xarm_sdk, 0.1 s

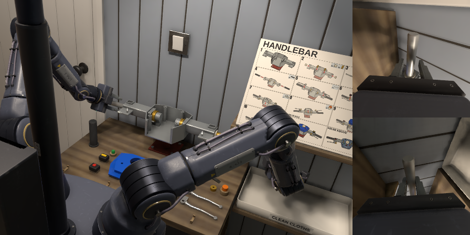R 633 -419 140, 90 42 -16, -18 0 -98, 21. L 639 246 142, 79 -26 -56, 57 -1 82, 40. Base. Camera -472 -458 850, 81 31 -50, 40 -91 9
right.set_servo_cartesian([633.5, -419.4, 140.4, -99.2, 4.3, -65.7])
right.set_gripper_position(162)
left.set_servo_cartesian([638.9, 246.3, 142.0, 124.2, 8.3, 77.1])
left.set_gripper_position(309)
base.move(0.0, 0.0, 0.0)

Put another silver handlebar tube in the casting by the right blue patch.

right.set_servo_cartesian([633.2, -396.4, 141.1, -99.0, 4.5, -65.7])
right.set_gripper_position(0)
left.set_servo_cartesian([622.1, 246.5, 154.2, 124.2, 8.3, 77.1])
base.move(0.0, 0.1, 0.0)
